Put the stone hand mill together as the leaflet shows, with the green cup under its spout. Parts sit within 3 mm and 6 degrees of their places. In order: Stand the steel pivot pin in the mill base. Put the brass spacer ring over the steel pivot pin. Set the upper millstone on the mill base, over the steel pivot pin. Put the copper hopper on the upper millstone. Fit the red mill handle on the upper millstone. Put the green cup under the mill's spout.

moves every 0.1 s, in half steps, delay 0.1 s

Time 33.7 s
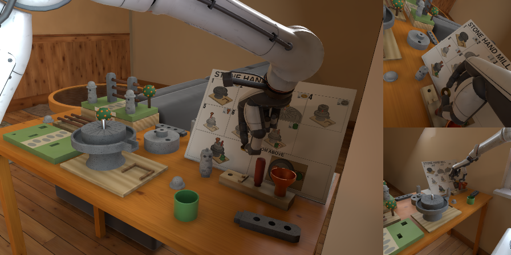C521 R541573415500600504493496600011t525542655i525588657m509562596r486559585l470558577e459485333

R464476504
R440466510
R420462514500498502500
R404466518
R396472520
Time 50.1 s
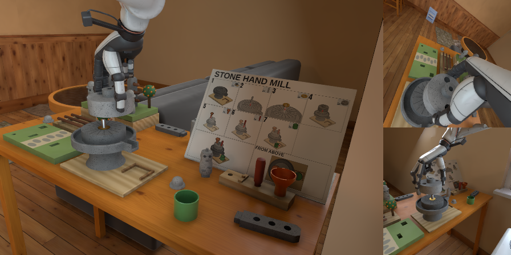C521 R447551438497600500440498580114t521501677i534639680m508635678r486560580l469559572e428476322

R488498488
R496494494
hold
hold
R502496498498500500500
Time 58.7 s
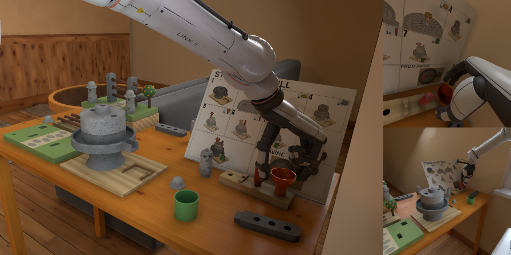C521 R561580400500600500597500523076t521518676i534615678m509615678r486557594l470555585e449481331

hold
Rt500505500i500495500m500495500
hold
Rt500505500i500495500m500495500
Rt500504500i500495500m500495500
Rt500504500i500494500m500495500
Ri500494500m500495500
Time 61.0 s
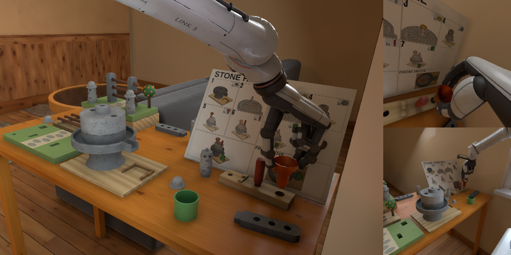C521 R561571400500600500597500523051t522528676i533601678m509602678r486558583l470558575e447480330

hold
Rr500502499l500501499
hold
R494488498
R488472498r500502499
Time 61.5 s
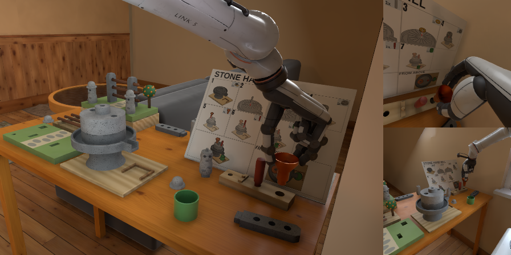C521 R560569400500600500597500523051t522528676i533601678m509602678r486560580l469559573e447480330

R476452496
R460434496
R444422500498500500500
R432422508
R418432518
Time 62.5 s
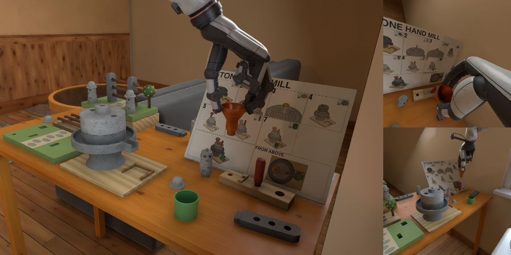C521 R525541408501600500597499523051t522528676i534601678m509602678r486561579l469560572e426475317

R400476538
R400478538
R402480538
R402480538
R400480538
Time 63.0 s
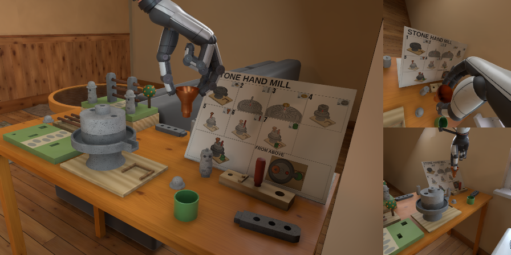C521 R498535418501600500597499523051t522528676i534601678m509602678r486561579l469560572e422475312

R400482538
R400482540
R402482540498500502500
R402486538
R400488538
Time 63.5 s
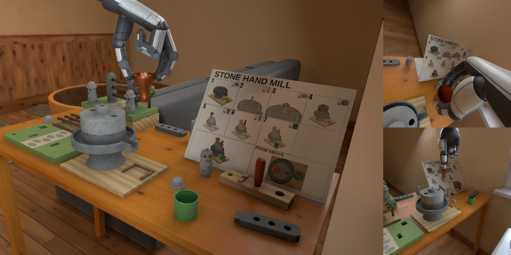C521 R470530429501600499597499523051t522528676i534601678m509602678r486561579l469560572e423475314

R400492538
R400498536
R408508532
R422522524
R442530514
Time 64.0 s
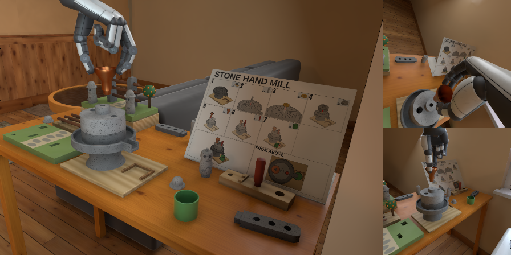C521 R444530438501600499597499523051t522528676i534601678m509602678r486561579l469560572e422476323

R462530506
R482520502
R494508500
R500500498
hold
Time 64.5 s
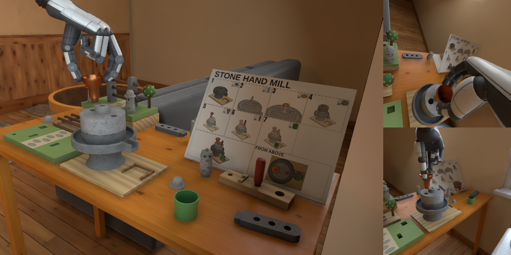C521 R436536440500600498597500523051t522528676i534601678m509602678r486561579l469560572e421476326

hold
hold
hold
R504498498
hold
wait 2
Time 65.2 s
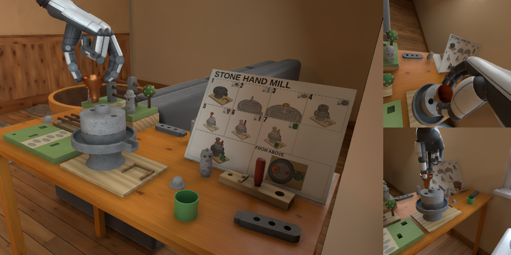C521 R437536440500600498597500523051t522528676i534601678m509602678r486561579l469560572e421476326

R500500498
R496504500
R496508500
R496510500
R496510500
R496510500502500502500t499508499i500496500
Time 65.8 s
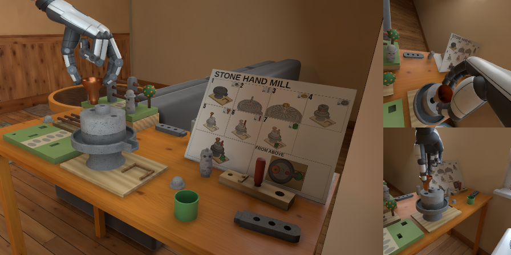C521 R435538441500600498597500523051t522528676i534601678m509602678r486561579l469560572e421476326

R498512498
R502512498
R502510498
R500508498
R500506498
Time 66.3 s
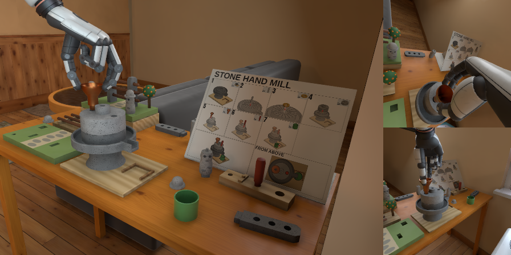C521 R435542441499600499597501523051t520528676i534601679m509602678r486561579l469560572e421476326

R502506498t502508499
R502504498
R502502498
hold
hold
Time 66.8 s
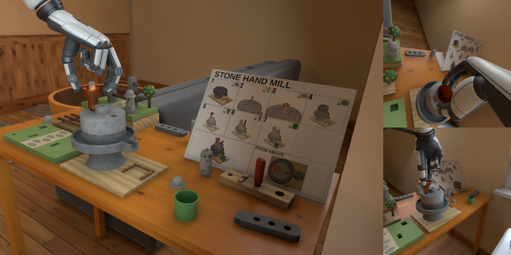C521 R435543441499600499597501523051t521528676i534601679m509602678r486561579l469560572e421476326

hold
R500502498
R500508498
R502508498
R502506496t501506499m500497499
Rt500502500i500499500m500499500
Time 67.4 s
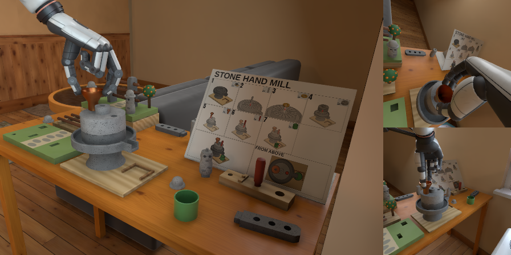C521 R435545441499600499597501523051t521528676i534601679m509602678r486561579l469560572e421476326

Rt500499500i500501500m500501500
Rt500499500i500502500m500502500
Rt500498500i500502500m500502500
Rt500498500i500503500m500503500
Rt500495500i500507500m500506500r500499502l500499502
Rt500495500i500509500m500507500r500500505l500500504
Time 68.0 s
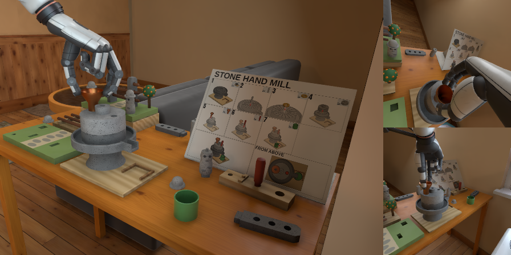C521 R435545441499600499597501523056t521526677i534603679m509604678r486561579l469560572e421476326

Rt500497500i500506499r500499506l500498505
Rr500495507l501497508
Rr500496506
Rr500498506l501500504
Rr500501505l501500502
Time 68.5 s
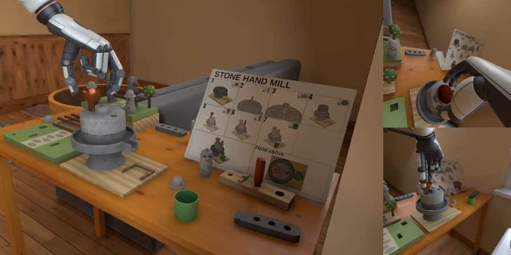C521 R435545441499600499597501523068t521522677i534611678m509611678r486557588l469556581e421476326

Rr500500503l501500502
Rr500500502
Rl500499502
hold
R502496498
R502480498
R506464498t500503500i499497500m500497500
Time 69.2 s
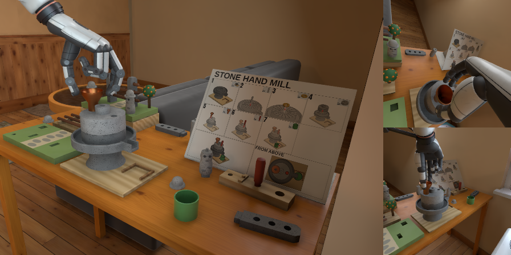C521 R435545441499600499597501523068t521522677i534611678m509611678r486557593l469555585e421476326

R526454490t500509500i499492500m500492500
R552458480500500498500t500512500i500488500m500488500
R576476472t500511500i500489500m500489500
R592496468500500498500t500502500i500499500m500499500l501500499
R600510468t500499500i500499500m500499500l501500500
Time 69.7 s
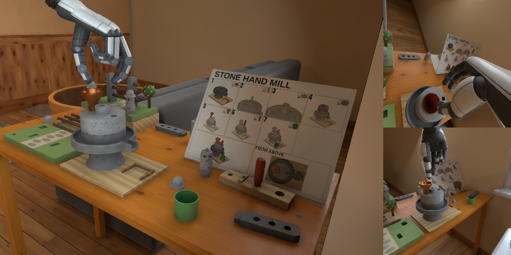C521 R445536437500600499597500523046t521532677i534600678m509600678r486557593l469555585e423475322

R600518468t500498500
R600524470502500496500t500504499i500497500m500496499r500500499l500500499
R598526470t500502500i500499500m500498500r500500501l500501500
R598528470t500502500r499500500l500501500
R598528472t500505500i500498500m500498500r500500498l500500498
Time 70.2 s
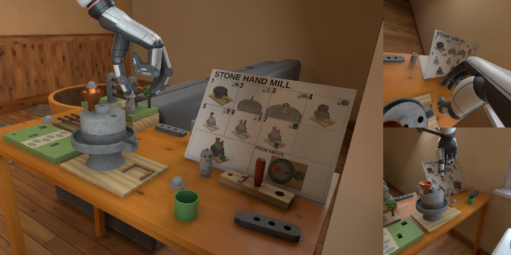C521 R473541429501600500597499524042t521534676i534598678m509597677r486557593l470555584e423475314

R598530472t500501500i500500501m500499500r499500500l500499500
R594530472500500494500t500504500i500498500m500498500r500500499l500500499
R596530472t500499500i500499500m500501500r500500502l500500501
R598530472
R598532472502502496500
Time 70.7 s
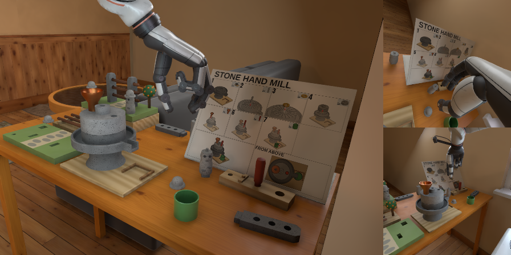C521 R500549422502600500597498524038t521537676i534597678m509596678r486557593l469556584e424475315

R596532472
R596532472502500496500
R594532472502500496500
R594534472
R590534476
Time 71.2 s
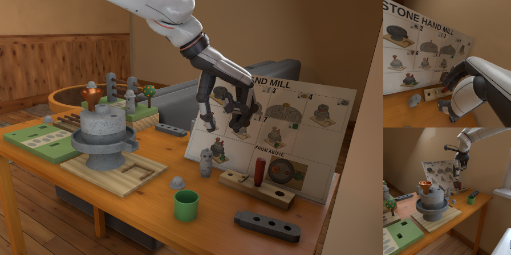C521 R526558415503600501597497524040t521536676i534597678m509597678r486557594l469556584e430476321

R576528480502500496500
R562524482
R546518486
R532514492
R516508496500502496500
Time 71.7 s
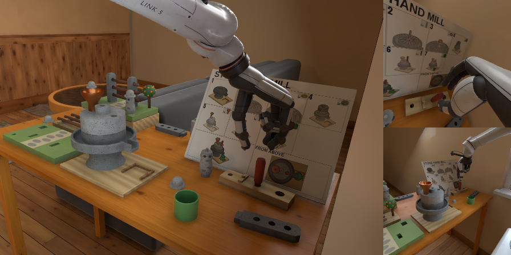C521 R546565409504600501597496524040t521536676i534597678m509597678r486557594l469556584e438477327

hold
hold
hold
hold
hold
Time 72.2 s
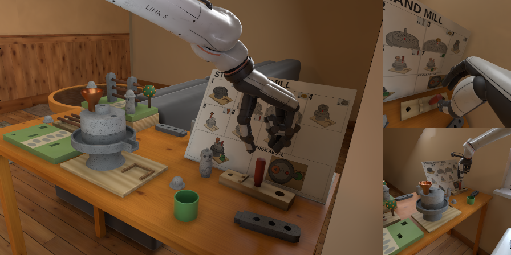C521 R548566409506600501597494523040t521536676i534597678m509597678r486557594l469556584e439478328

R498500498
R496500498
hold
R498498500
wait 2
R498512498502500502500
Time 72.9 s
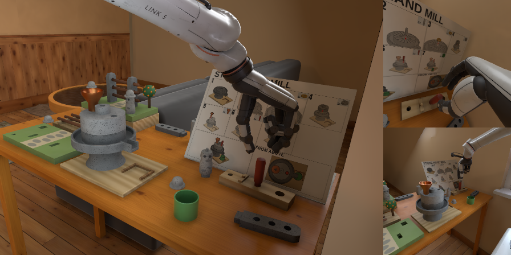C521 R548567409506600501597494523040t521536676i534597678m509597678r486557594l469556584e439478328

R498528496
R500544496
R500548498
R498542498
R498528498
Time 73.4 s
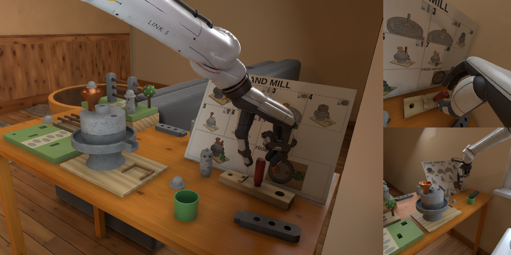C521 R548577409504600502597495523040t521536676i534597678m509597678r486557594l469556584e441478329

R498514498
R500504500
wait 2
Rt500502500i500497500m500498500
Rt500504500i500495500m500495500
R498498498t500504500i500495500
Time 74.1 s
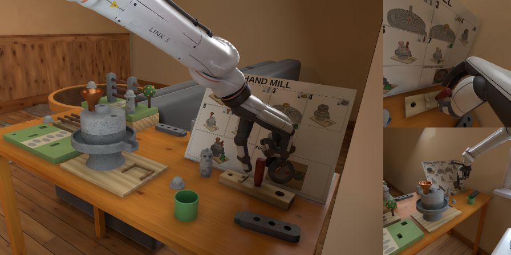C521 R548580409505600502597495523039t521536676i534596678m509597678r486557594l469556584e442479330

Rt500504500i500495500m500495500
Rt500504500i500495500m500495500
Ri500495500m500495500
Rt500504500i500495500m500495500
Rt500504500i500495500m500495500
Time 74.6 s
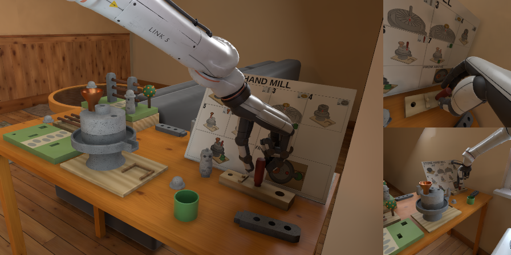C521 R548580409505600502597495523024t522542676i534588678m509589678r486557594l469556584e442479330

Rt500504500i500495500m500495500
Rt500504500i500494500m500495500
Rt500499500i500494500m501500500
Rt500503499i499499499m500499499r500500499l501500500
Rt500508498i499499499m500498499r500501497l501500498
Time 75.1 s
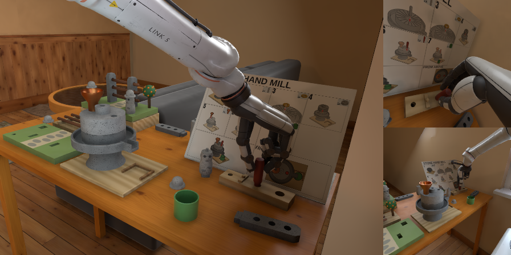C521 R548580409505600502597495523016t522545677i534581679m509583678r486557594l469556584e442479330

Rm499497499r500500496l501501496
Ri500498499m500496499r500500496
Ri500496499r500500496l501501496
R500496500m500495498r500500496l501501497
R500490500t501507498r500500496l501501497
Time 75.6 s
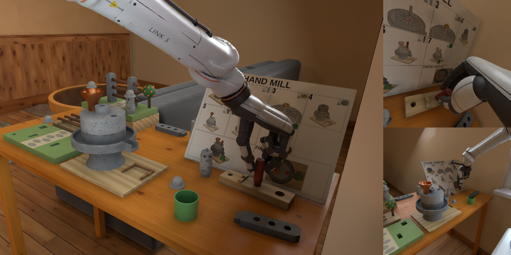C521 R548580409505600502597495523014t522547676i534581678m509584678r486557589l470557580e442479330

R498482498r500501496l500501497
R498470498r500501496l500501497
R500462498r500501496l500501497
R500462498t500508498r499501496l500501497
R500466498
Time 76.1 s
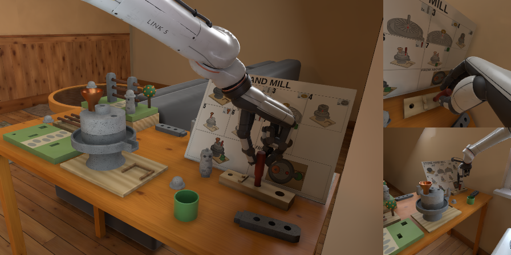C521 R548574409505600502597495523014t522547676i534581678m509584678r486558583l470558575e440478329

R500480498
Rt501508498m500495498r500502499l500500499
Ri499497499
Rr500502499
R498496500500498500500r499502499
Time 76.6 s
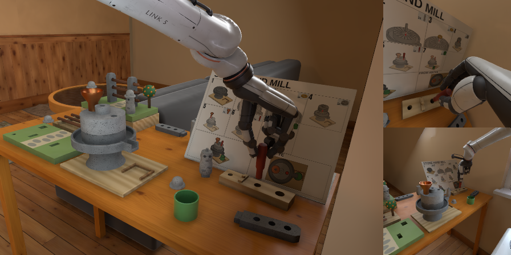C521 R548570409505600502597495523014t522547676i534581678m509584678r486560580l469559573e440478328

R490482502500496500500t501509498m499494498
R480462502500492500500
R468438506500486500500
R456422508500482500500
R442416512500478500500
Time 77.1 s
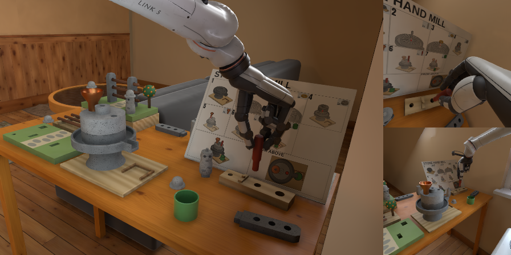C521 R544562410505600502596495529014t522547676i534581678m509583678r485561579l469559572e436477325

R430420514500476502500
R416434516498474502500
R406450520498470502500
R398464522498468502500
R396470522500468504500
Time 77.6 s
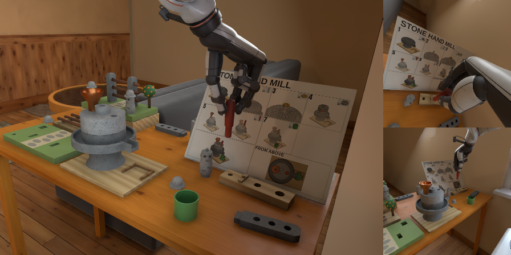C521 R524543414505600502586495551014t522547677i534581678m509583678r485561579l469559572e424475315

R396476522500470504500
R394480522500470504500
R392484524498468502500
R394486524498468502500
R394488524500468504500
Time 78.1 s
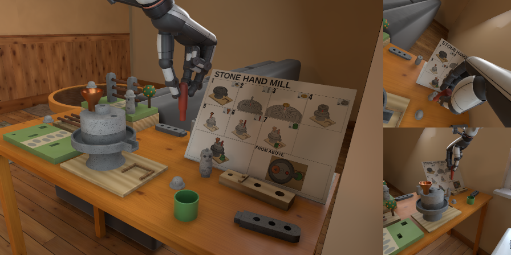C521 R495536421505600502567495574014t522547677i534581678m509583678r485561579l469559572e417476304

R392488524500468504500
R394490522498470504500
R396496522498470504500
R406504522500472504500
R420510518500474504500
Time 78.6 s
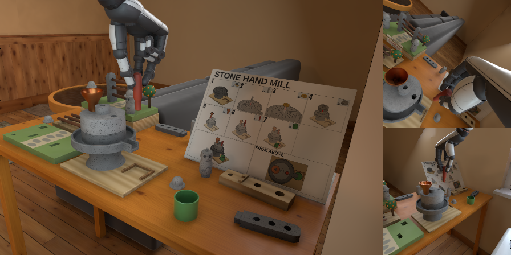C521 R465534427504600502543497590014t522547677i534581678m509583678r485561579l469559572e417477297

R442510512500482502500
R460510508500488502500
R480506504
hold
hold
